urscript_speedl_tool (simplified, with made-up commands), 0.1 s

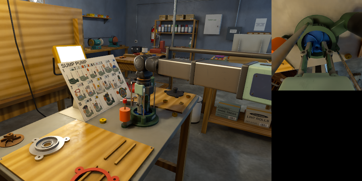R 41 361 780, 0 100 1, 71 0 71, 31. Base. Camera 406, 1 32 95, 100 -2 0

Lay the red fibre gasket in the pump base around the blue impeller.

speedl(in_tool([-0.008, -0.010, -0.200, 0.00, 0.00, 0.00]), a=5)
rq_move(173)
set_base([0.000, 0.000, 0.00])
